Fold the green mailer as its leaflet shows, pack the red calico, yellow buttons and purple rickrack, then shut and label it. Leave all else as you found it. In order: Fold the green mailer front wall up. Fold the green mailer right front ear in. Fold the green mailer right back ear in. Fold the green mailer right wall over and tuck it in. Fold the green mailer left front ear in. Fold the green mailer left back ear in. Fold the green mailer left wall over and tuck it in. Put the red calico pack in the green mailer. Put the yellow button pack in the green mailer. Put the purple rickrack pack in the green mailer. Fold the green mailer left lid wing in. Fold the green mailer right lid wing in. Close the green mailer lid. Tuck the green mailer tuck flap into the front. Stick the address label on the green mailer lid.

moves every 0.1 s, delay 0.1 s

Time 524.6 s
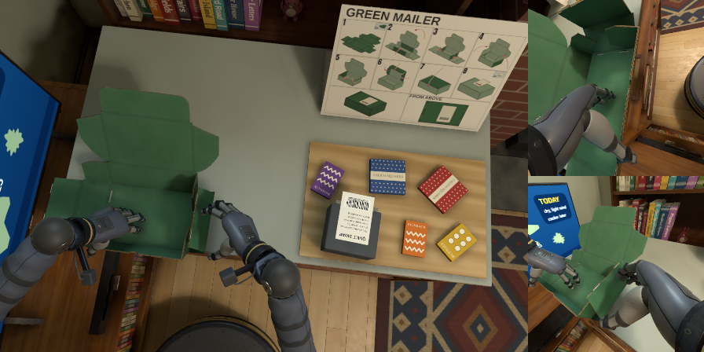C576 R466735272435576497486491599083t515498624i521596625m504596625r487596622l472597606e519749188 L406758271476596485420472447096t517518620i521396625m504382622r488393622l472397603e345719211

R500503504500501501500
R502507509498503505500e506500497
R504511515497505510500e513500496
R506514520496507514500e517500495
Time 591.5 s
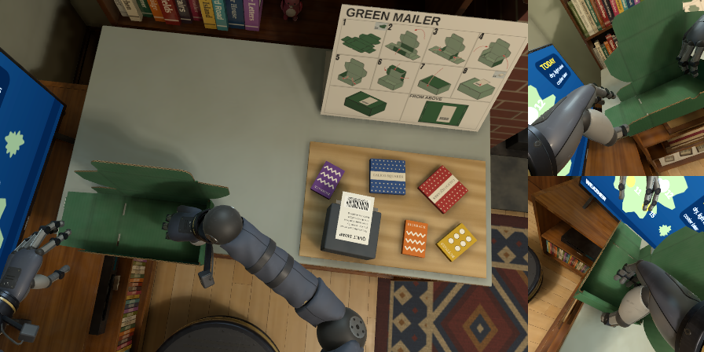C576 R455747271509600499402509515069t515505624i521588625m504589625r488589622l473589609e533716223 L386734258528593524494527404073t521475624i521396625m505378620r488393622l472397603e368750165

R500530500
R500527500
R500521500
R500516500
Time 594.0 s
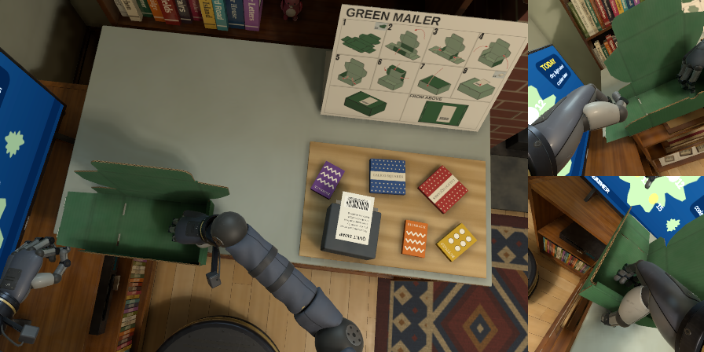C576 R455761271506600500401506515068t515505624i521588625m504588625r488589622l473589609e533723218 L386734258527593525493527404000t538436587i517441627m505454589r489455593l472450591e368750165

Lt493505496i500505499m500501494l504501488
Ri501507500 L500503502t497502498i500502499r500500496l501500494
L501512500504498499500t498502499i500502499
Rm499504501 L503523497509496499500t499502500i500501500
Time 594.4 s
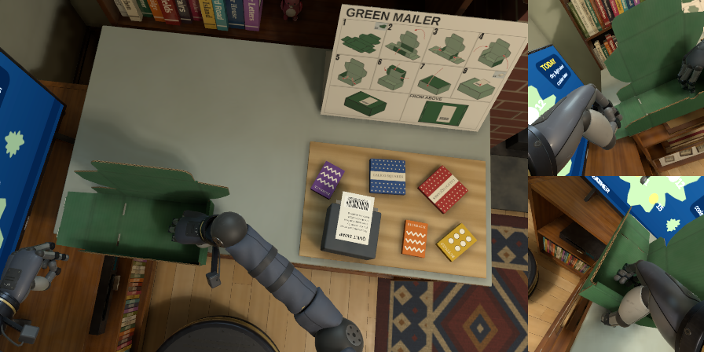C576 R455761271506600500401506515068t515505624i521588625m504589625r488589622l473589609e533723218 L386734258527593525493527404000t522454580i517451625m506457576r490460569l477462561e368750164

L503533496512495499500i500503499r500500499e529500445
L503538498512495499500i500502500e516492445
Ri501507500 L501534505506496497500i500501500e501492469
Rm499504502 L499526513499497495500i500499500e496498498
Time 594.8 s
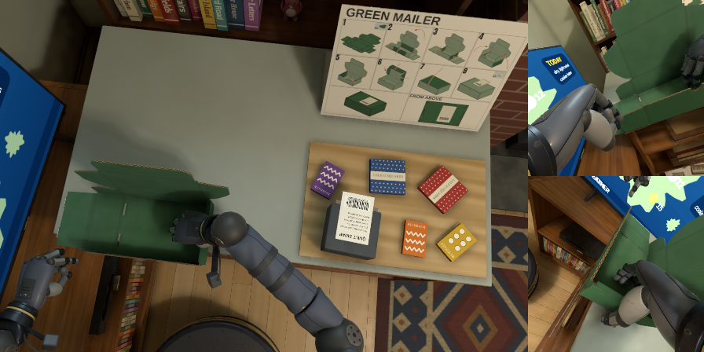C576 R455761271506600500401506515069t515505624i521588625m504589625r488589622l473590609e533723218 L388746257527588540500542409000t521456580i517453624m506457575r490460566l478462559e377749145

L499514521494497494500
L500505525491497493500
Rm499504501 L504500526490498492500i500499501
L508500526489498493500i499497501
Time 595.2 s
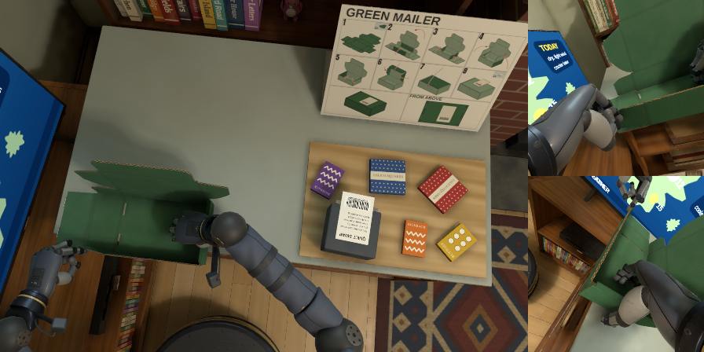C576 R455761271506600500401506515069t515505624i521588626m504589625r488589622l473590609e533723218 L388752264533587536507536407000t521456580i518454624m506457575r490460566l478462559e376751151

L512500524489499493500
Ri501507499 L514500521489499493500i500499501
L515500517489500493500i499497501
L517500513489501493500
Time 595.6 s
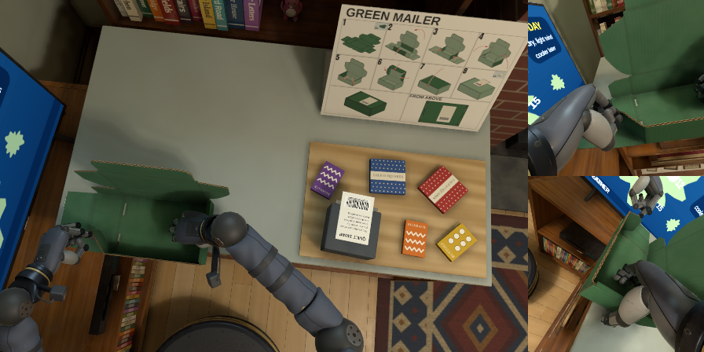C576 R455761271506600500401506515069t515505624i521589626m504589625r488589622l473590609e533723218 L393752272542588523512520403000t521456580i517453624m506457575r490460566l478462559e376753168

L518501509489502493500i500498501
L518501506488502494500i500498501
Rm499504502 L518502504488501494500
L517501501488501494500i500501499
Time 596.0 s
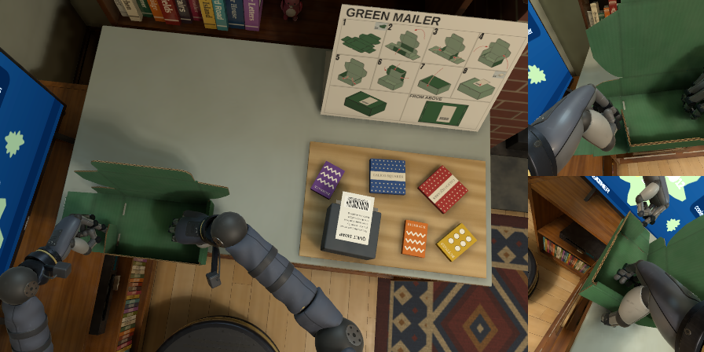C576 R455761271506600500401506515069t515505624i521589625m504589625r488589622l473590609e533723218 L400752275550586510511504401000t521456580i517451625m506457575r490460566l478462559e377752179

Ri500505500 L517502498488502495500i500502499
L517501495488503496500
Ri499500500 L517502492489505496500i499497501
Ri500499500 L516502489489506497500i499497501
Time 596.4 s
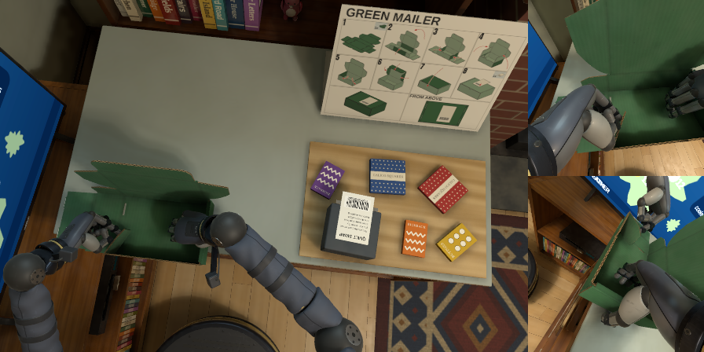C576 R454761271506600500401506515070t515505624i522594625m504587625r488589622l473590609e533723218 L409752273557582491508484402000t521456580i517451625m506457575r490460566l478462559e379751186

Ri500498500m499506502 L513502486489506498500i499498500
Ri500497500 L510502484490504498500
Ri499496500 L506502490494502499500i500502499
Ri499495500m499507502 L502501497i501506498
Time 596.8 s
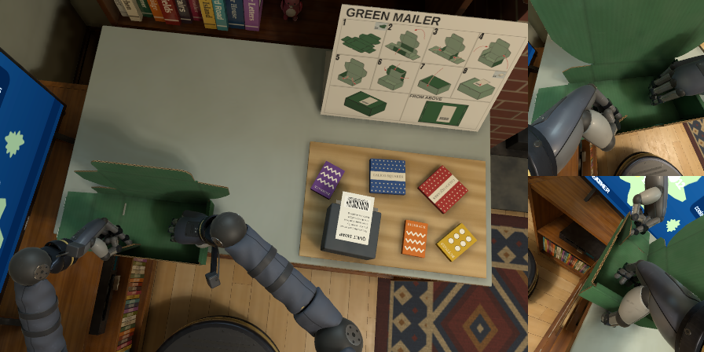C576 R454761271506600500401506514070t515505624i522593625m504587625r488589622l473590609e533723218 L414752266558577475500469405000t521456580i517448625m506457575r490460566l478462559e380751188

L500500501i501508498
Ri500496501m499508502 Li501509497
Ri500496501 Li501509497
Ri500496501 Li502509496
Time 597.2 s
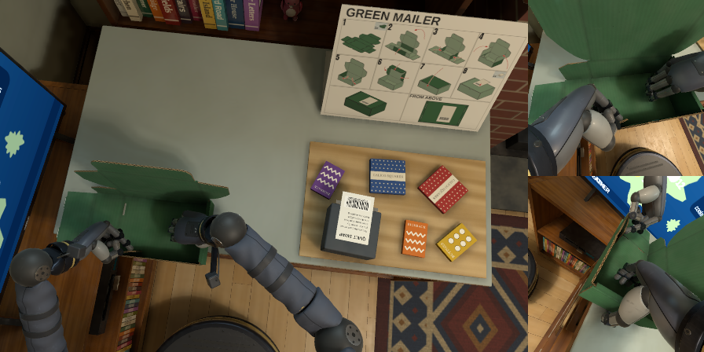C576 R454761271506600500401506514069t515505624i521590625m504587625r488589622l473590609e533723218 L415752265558577473499467405000t521456580i517452624m506457575r490460566l478462559e380751188

L499502502i501507497
Ri500495500m500509502 Li501505498
L500502502
Ri500494500
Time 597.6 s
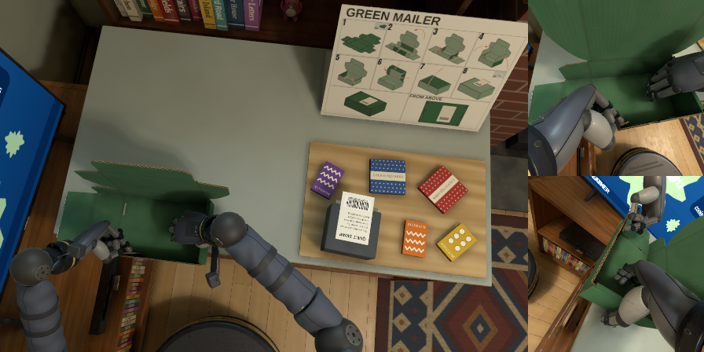C576 R454761271506600500401505515069t515505624i521590625m504587625r488589622l473590609e533723218 L415752265558577473499467405000t521456580i518459622m506457575r490460566l478462559e380751188

Rm499510502 Li501503498
Li500503498
Ri500496501 L497501506502499500500i500501499
L493501515506498501500i499498501e502500502
Rm499511502 L488501520509496502500
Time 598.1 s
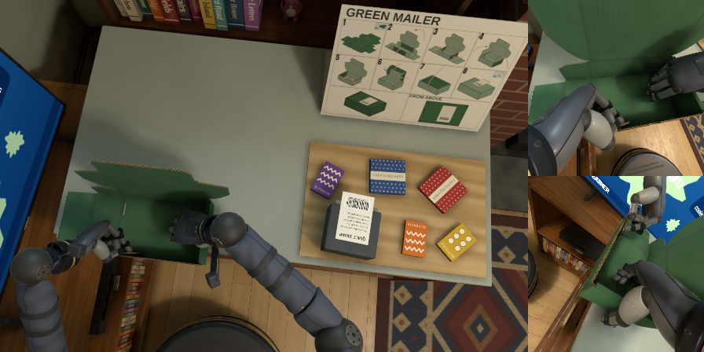C576 R454761271506600500401506515068t515505624i521588625m504587625r488589622l473590609e533723218 L415753266558577474500469405000t521456580i519460621m506457575r490460566l478462559e380751188

L485501519511495502500
Ri501496500 L483501514512494503500i500499500
L482500510512495504500i499496502
Rm499512501 L481500507512497505500
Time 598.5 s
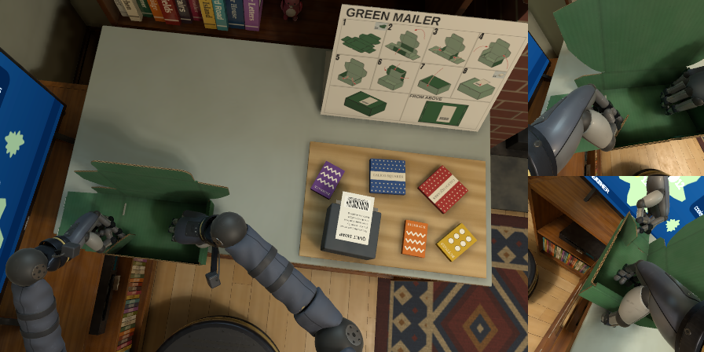C576 R455761271506600500401505515068t515505624i521588626m504588625r488589622l473590609e533723218 L409753274557582490507483402000t521456580i518457623m506457575r490460566l478462559e380751186

L481501505512498505500i500498501
Ri500497500 L479501505511498504500i500498501
L475500507508497503500
Ri500497500m499512501 L470500516504496499500
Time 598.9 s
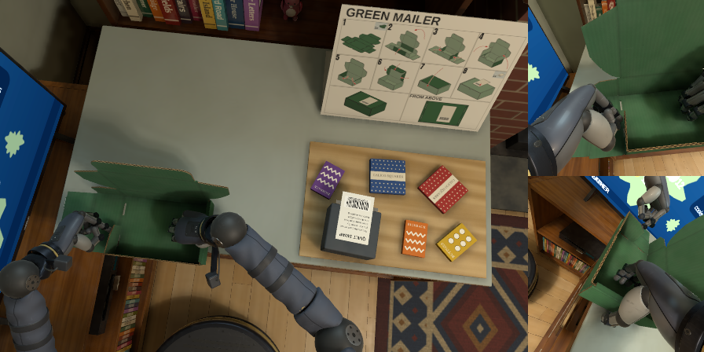C576 R455761271506600500401506515068t515505624i521588625m504588625r488589622l473590609e533723218 L400752276551586507511501401000t521456580i518453624m506457575r490460566l478462559e377752180

L464500529499495495500
L464500541496494493500
Ri500497501m499512502 L469501549494493495500
L484503552495494497500
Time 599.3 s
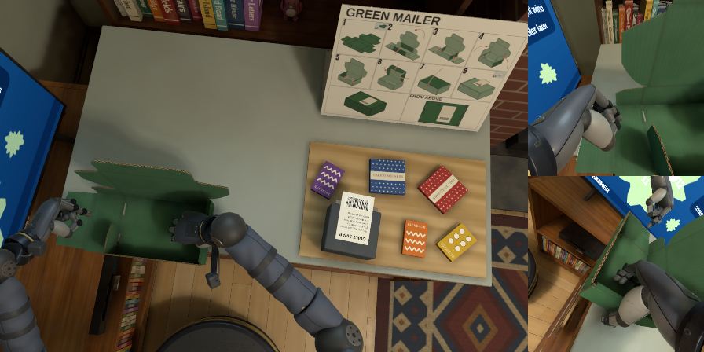C576 R455761271506600500401506515068t515505624i521588625m504588625r488589622l473590609e533723218 L387752287555583511518501402000t521456580i517452625m506457575r490460566l478462559e373749188

Rm499513502 L503504551496495500500
Ri500498500m499513501 L519505538
L530505516500499502500e521502510
L526504498503501504500
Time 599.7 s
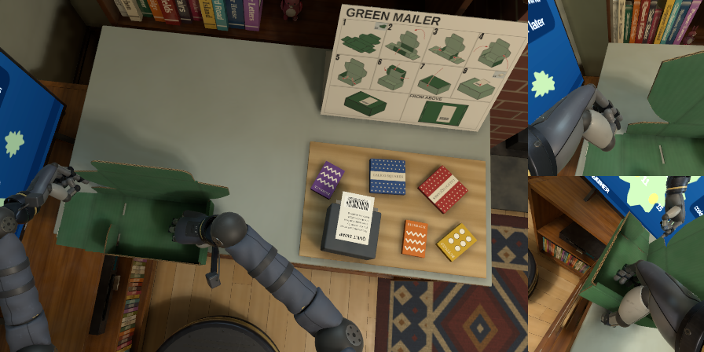C576 R455761271506600500401506515068t515505624i521588626m504588626r488589622l473590609e533723218 L386752307556582510524495403000t521456580i517452625m506457575r490460566l478462559e374743205

L512501489505504506500
Rm499513501 L501500485507507508500
L498500483507508509500
L501500481507508508500
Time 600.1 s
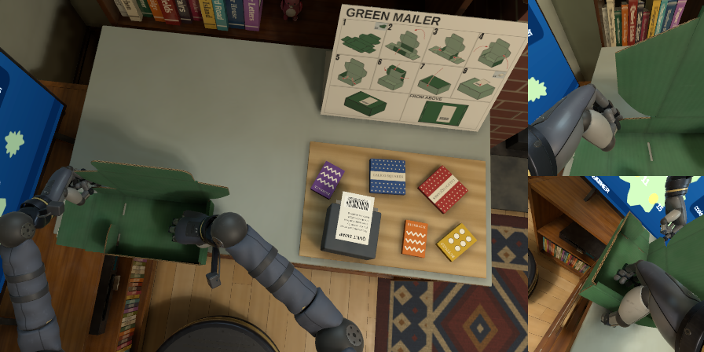C576 R455761271506600500401506515069t515505624i521589625m504589625r488589622l473590609e533723218 L392753303550586513519504402000t521456580i517452625m506457575r490460566l478462559e377746200

L505499480507508507500i500501500
L509500480508509507500
L513500481508509507500
L517500483508509506500i500503499
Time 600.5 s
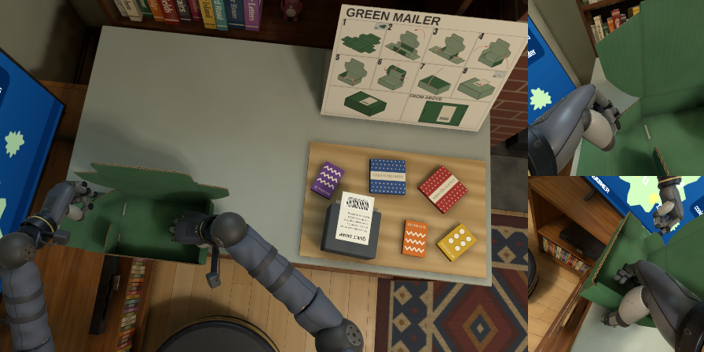C576 R455761271506600500401506515069t515505624i521589625m504589625r488589622l473590609e533723218 L393752295542589517508515401000t521456580i517450625m506457575r490460566l478462559e373749190

L520500485508509506500
L523501489508508506500i500503499
L525501493508508506500i500503499
Ri500498500 L525502498509508506500
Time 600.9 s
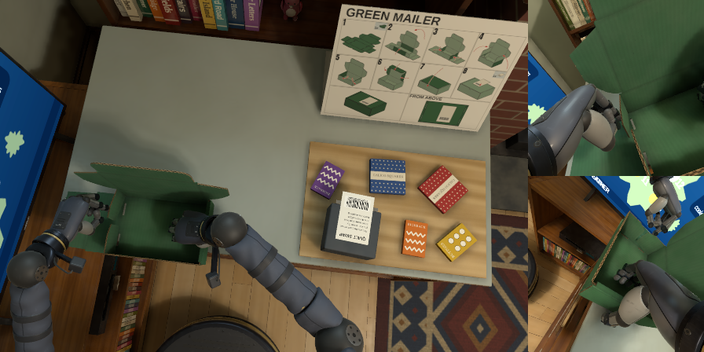C576 R455761271506600500401506515069t515505624i521589625m504589625r488589622l473590609e533723218 L400752288535591523493528404000t521456580i517451625m506457575r490460566l478462559e374750182

L522502502509507506500
L518502504509507506500
L515502506510506506500
L512503507510506506500
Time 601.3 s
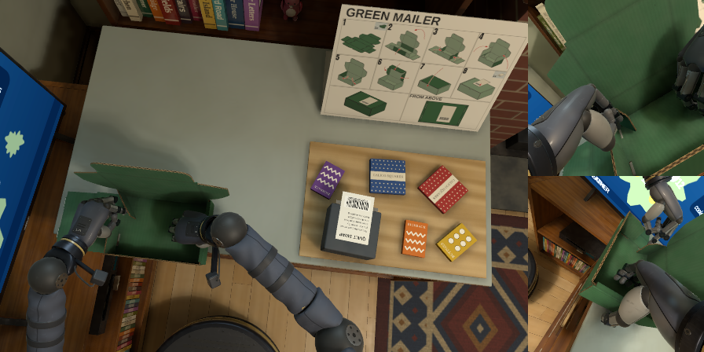C576 R455761271506600500401506515069t515505624i521589625m504589625r488589622l473590609e533723218 L410752287530590532480539410000t521456580i517454624m506457575r490460566l478462559e375751180

L511503508510505506500i500499500
L510503508510505507500
Rm499514501 L509503509511505507500
L507502510510504507500
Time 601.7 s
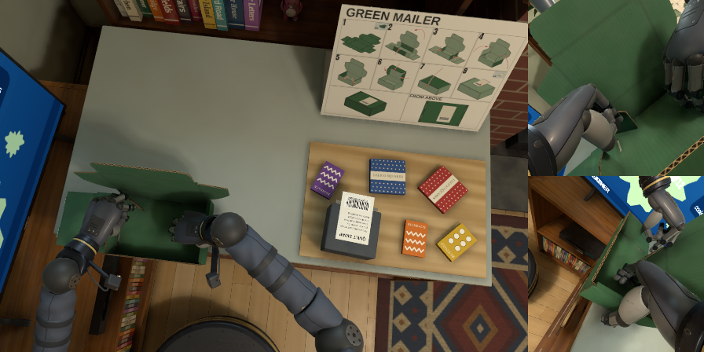C576 R455761271506600500401506515069t515505624i521589625m504589625r488589622l473590609e533723218 L416752290524586544467550420000t521456580i518455624m506457575r490460566l478462559e375751179

L507503509509504507500i499498501
L505502508507503505500
hold
L500501503501500500500i499496501
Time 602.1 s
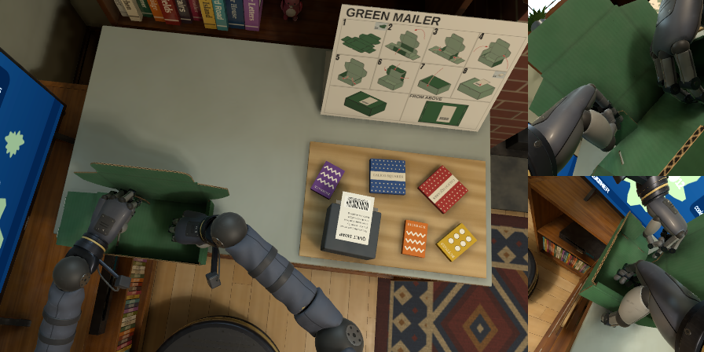C576 R455761271506600500401506515069t515505624i521589625m504589625r488589622l473590609e533723218 L419752293519582554458556429000t521456580i518455624m506457575r490460566l478462559e373751180

Lm500499500
hold
Ri500497500 Li499496502
Li499497501
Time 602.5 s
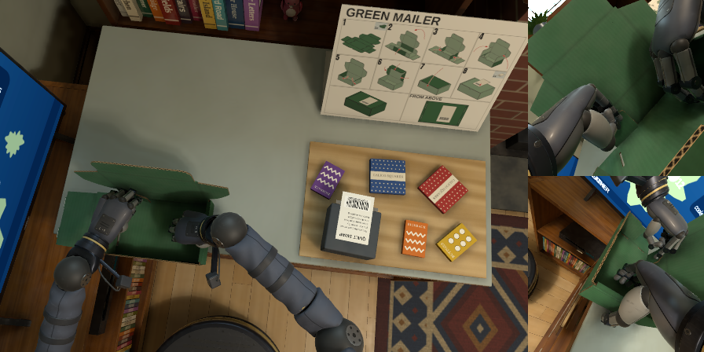C576 R455761271506600500401506515069t515505624i521589625m504589625r488589622l473590609e533723218 L419752294518581556457557430000t521456580i517453624m506457574r490460566l478462559e374751180

L499502501498500499500i499496501
L496501499495498497500i499498500
L493500496492497495500
L492501494490496493500i499497501
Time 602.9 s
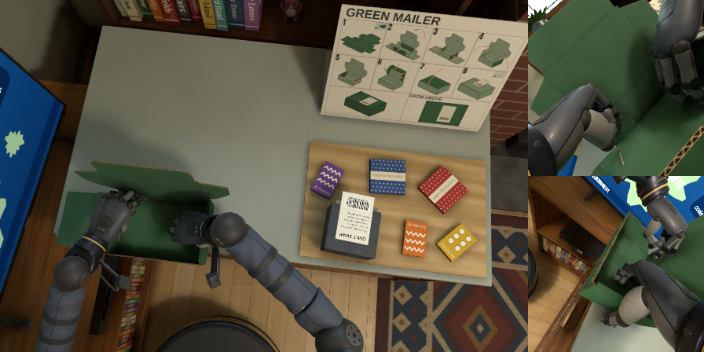C576 R455761271506600500401506515069t515505624i521588625m504589625r488589622l473590609e533723218 L418752293519582553459556428000t521456580i517452624m506456574r490460566l478462559e374751180

L491501494490496493500e506502498
Ri500498501 L490501495489495493500
Rm498513502 L489500495489495493500
L487500496489494493500
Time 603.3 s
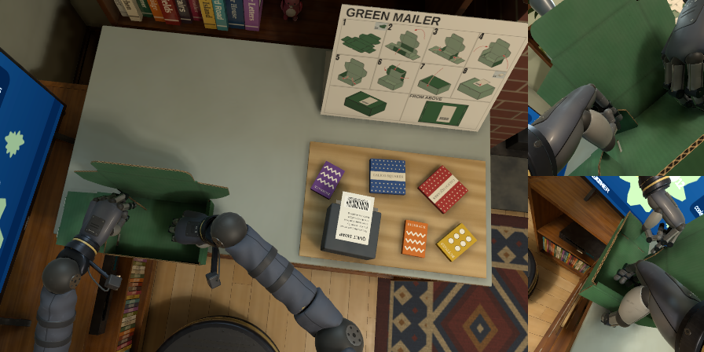C576 R455761271506600500401506515069t515505624i521588625m504589625r488589622l473590609e533723218 L415752290524586544468550420000t521456580i517451625m506456574r490460566l478462559e376752179

L485501497490494493500i499500500
Ri500498500 L484501498490494493500i500501500
R501513500 L482501499489494494500i500502499
L478501502490493494500
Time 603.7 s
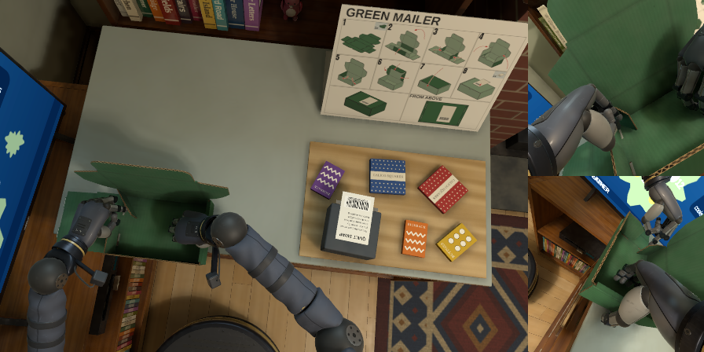C576 R455761271506600500401506515069t515505624i521588626m504589625r488589622l473590609e533723218 L409752287531590532481538410000t521456580i517450625m506456574r490460566l478462559e376752180

Rm499512501 L473500504491493494500
L466495502493494495500i500501500
Ri500499500 L463490495496496497500i500502500
L465490481503500501500i500501500
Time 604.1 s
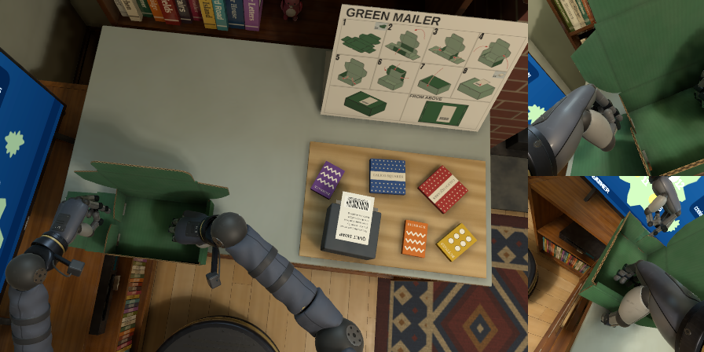C576 R455761271506600500401505515069t515505624i521588626m504589625r488589622l473590609e533723218 L398750287536590523493528404000t521456580i517452624m506456574r490460566l478462559e372750182

L471491470509504503500e484498461
L480495465513507505500i500499500e490498450
L488498464516508505500e494496446
L490500464516509506500e496492444
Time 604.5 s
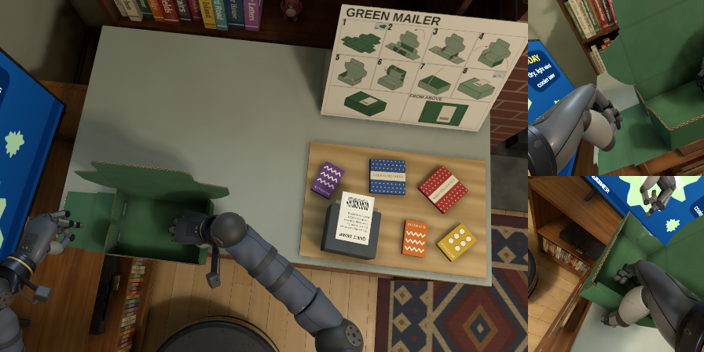C576 R455761271506600500401505515069t515505624i521588626m504589625r488589622l473590609e533723218 L387746277535589530490535407000t521456580i517453624m506456574r490460566l478462559e365748168

L490500464516509506500
Ri500500499 L490500465516508505500i500498501
Rm499511501 L490501466516508504500
L491501470514507504500
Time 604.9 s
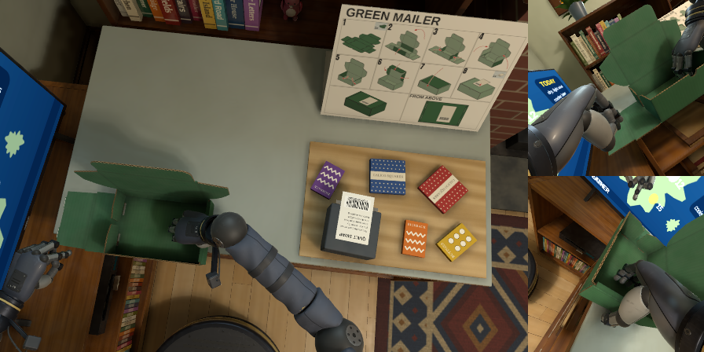C576 R455761271506600500401505515069t515505624i521588626m504589625r488589622l473590609e533723218 L382745262532583546475555420000t521456580i518454624m506456574r490460566l478462559e364744144

Ri500500501 L493501478511505504500
L497501490
Ri500501501m500511502
Rm500510502 L499502502
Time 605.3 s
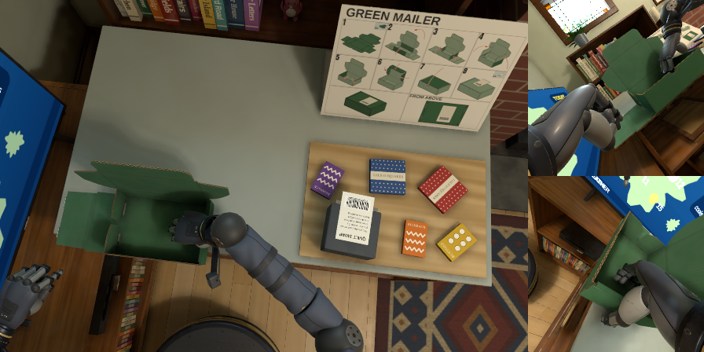C576 R455761271506600501401506515069t515505624i521588625m504590625r488589622l473590609e533723218 L379744250531574559465567434000t521456580i518452624m506456574r490460566l478462559e367740132

hold
L499501502500501500500i499499500
L500501502t500500510i499488503m500500506r500500502
Rm499510502 Lt497512533i499472505m499494525r500501518l501502509
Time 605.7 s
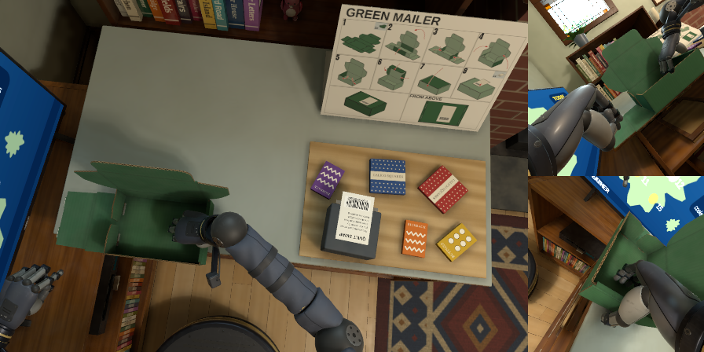C576 R455761272506600500401505515069t515505624i521588626m504590625r488589622l473590609e533723218 L379744250532574559464567435000t521456580i518453624m506456574r490460566l478462559e367740132

Rm499509502 Lt495538544i500453503m498470545r498486543l500496532
Ri499502500 Lt495551533i503451497m498445544r497454553l496468548
Lt497544513i504468496m499449526r497439538l495435534
Lt499526499i502484496r500451514l496443514
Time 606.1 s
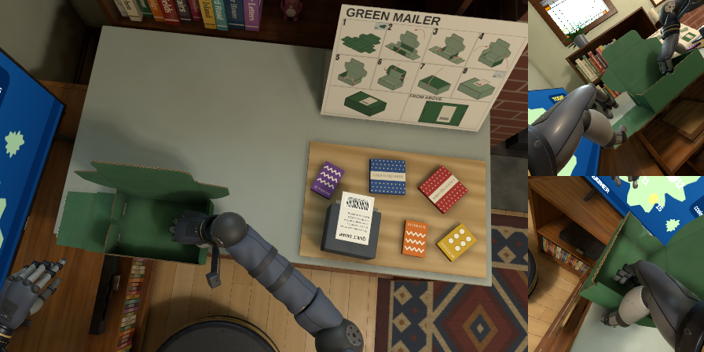C576 R455761272506600500401505515069t515505624i521588626m504589625r488589622l473590609e533723218 L379744250532574559464567435050t517486624i517411628m504431619r488449608l477459591e367740132

Li502495498m500484499r501476500l496467497
Li501498499r500487498l499489496
Li501499500l499493497
Ri500503500 Lm500498500
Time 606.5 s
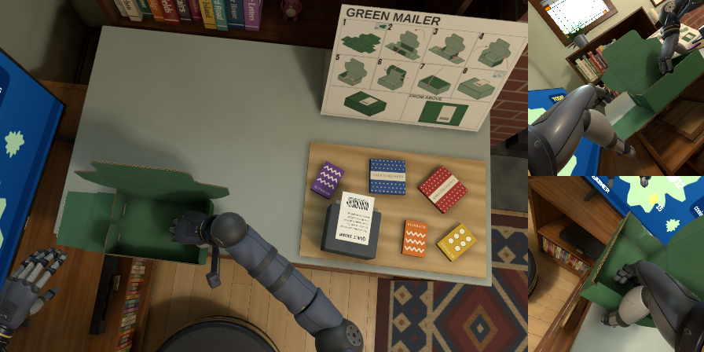C576 R455761271506600500401505515069t515505624i521588626m504589625r488589622l473590609e533723218 L379744250532574559464567435096t516511623i521395624m504396625r488398623l473401605e367740132

Rm500509502
Ri500503499 Ll500498499
Rm500508501 Le507505502
Ri500503499 Le520513508
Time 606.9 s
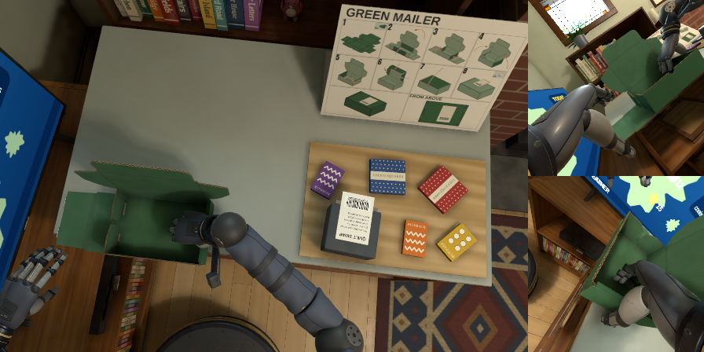C576 R455761272506600500401505515069t515505624i521588626m504589625r488589622l473590609e533723218 L379744250532574559464567435096t516512623i521394624m504394625r487393622l472397603e367740132

Ri500500501 Le531519513
Ri500499501 Le535519517
Rm499508502 Le535517520
Le527513517
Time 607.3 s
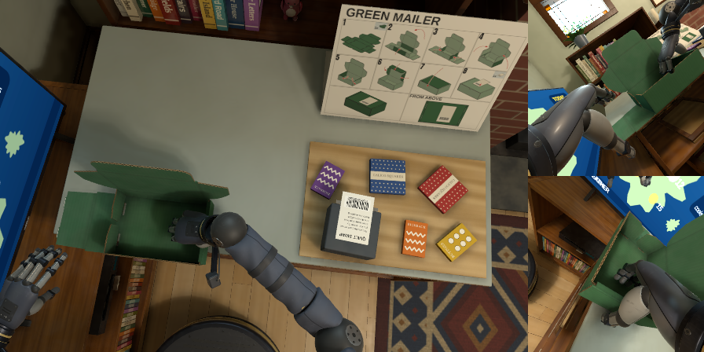C576 R455761272506600500401505515070t515505624i521590625m504589625r488589622l473590609e533723218 L379744250532574559464567435096t516512623i521394624m504394625r487393622l472396602e378747137

Ri500498500
Ri500498500
Rm499508502
Ri500498500
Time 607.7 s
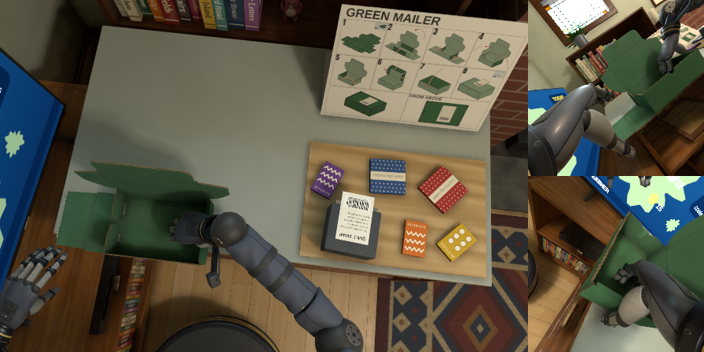C576 R455761272505600500401505515069t515505624i521590625m504589625r488589622l473590609e533723218 L379744250532574559464567435096t516512623i521394624m504394625r487393622l472396602e385750142

Ri500498500
Ri500497500 L498509501501500499500e500498495
L496523500505501497500e497495488
L493539499508502495500e494493486
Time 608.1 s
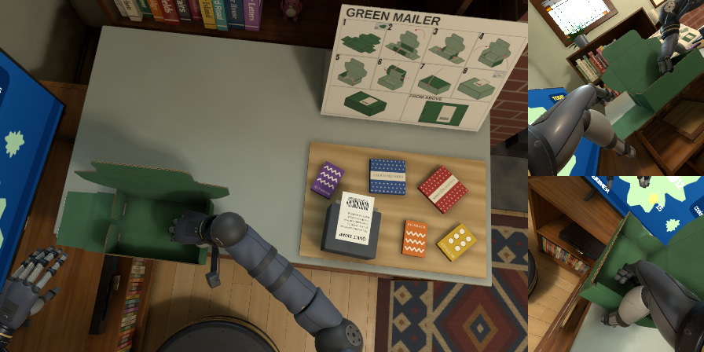C576 R455761272506600500401505515069t515505624i521589625m504589625r488589622l473590609e533723218 L379746250533573560465568436096t516512623i521394624m504394625r487393622l472395602e385750141

L491549499510503494500e492495491
L491555500510502494500e491498500
Ri501498501 L491556501509502495500e488500508
L494551507506502496500e489504516
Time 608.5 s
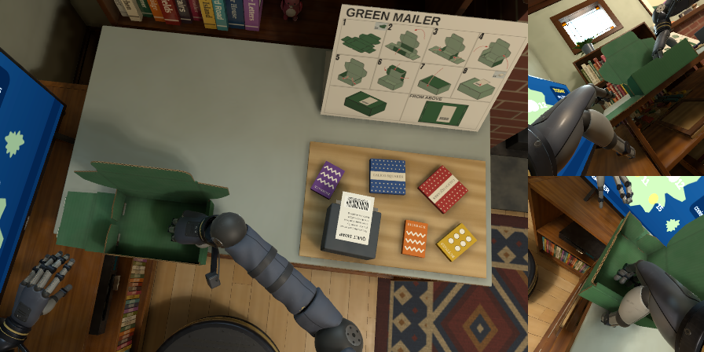C576 R455761272506600501401505515069t515505624i521588625m504589625r488589622l473590609e533723218 L376767249541561568469580448096t516512623i521394624m504394625r487393622l472395602e382748137

L498543515503501498500e494507524
L501530522
L503514527
L501497523498500501500
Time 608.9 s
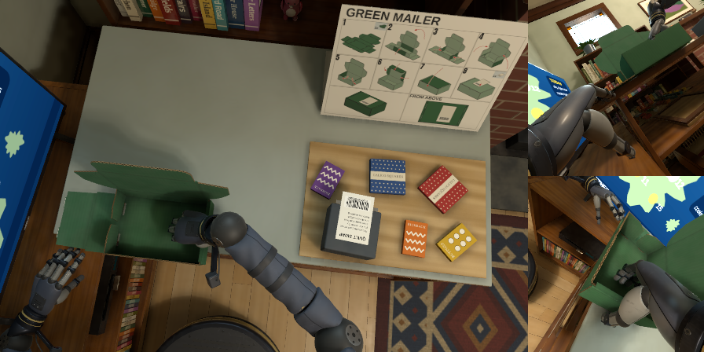C576 R455761272506600500401505515068t515505624i521588626m504589625r488589622l473590609e533723218 L375781255544556570471583452096t516512623i521394624m504394625r487393622l472395602e379750147

L499482512497499502500
Rm499509502 L497474503495499503500
Ri500499500 L496474501492500505500
L496477501489501506500
